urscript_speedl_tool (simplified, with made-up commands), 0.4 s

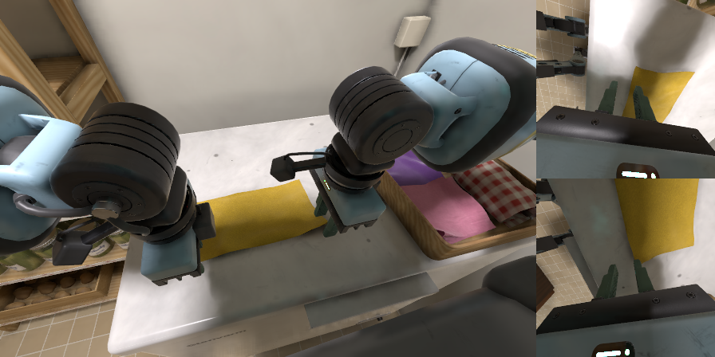R 98 324 196, -2 100 5, -25 -5 97, 29. L -112 326 135, -1 100 6, -25 -6 97, 29. Base. Camera 397, 0 74 67, 100 0 0

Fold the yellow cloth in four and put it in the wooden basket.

right: speedl(in_tool([0.012, 0.011, -0.005, 0.02, 0.00, 0.19]), a=5)
right: rq_move(172)
left: speedl(in_tool([0.031, 0.006, -0.013, 0.00, 0.00, 0.00]), a=5)
left: rq_move(181)
set_base([0.000, 0.000, 0.000])
